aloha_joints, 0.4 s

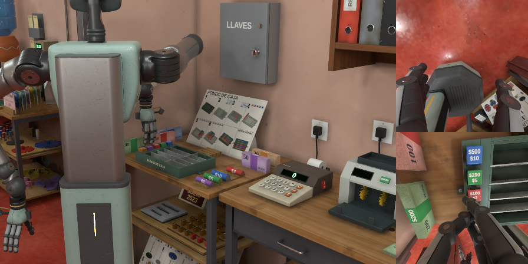R joints 101 21 -122 96 -62 7 -57, 528 -123 893, -1 -2 -100, -77 -64 2, 0, tips 0 20 138, 23 9 155, 0 26 156, -23 9 156. L joints 33 63 -122 99 -5 -32 -88, 135 372 573, 0 0 -100, 97 -25 0, 126, tips 0 76 145, 23 -74 147, 0 -74 147, -23 -74 147. Torso joints 775. Base. Camera -1659 -319 1518, 96 -2 -26, -2 -100 0
[0.573, 1.094, -2.121, 1.730, -0.083, -0.560, -1.539, 1.00, 0.000, 0.076, 0.145, 0.023, -0.074, 0.147, 0.000, -0.074, 0.147, -0.023, -0.074, 0.147, 1.756, 0.371, -2.129, 1.668, -1.089, 0.126, -0.991, 0.00, 0.000, 0.020, 0.138, 0.023, 0.009, 0.155, 0.000, 0.026, 0.156, -0.023, 0.009, 0.156, 0.775, 0.000, 0.000, 0.000]

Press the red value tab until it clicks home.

[0.571, 1.092, -2.121, 1.728, -0.082, -0.558, -1.539, 1.00, 0.000, 0.076, 0.145, 0.023, -0.074, 0.147, 0.000, -0.074, 0.147, -0.023, -0.074, 0.147, 1.732, 0.392, -2.153, 1.611, -1.061, 0.124, -1.060, 0.00, 0.000, 0.031, 0.128, 0.023, 0.010, 0.156, 0.000, 0.019, 0.158, -0.023, 0.009, 0.156, 0.776, 0.000, 0.000, 0.000]
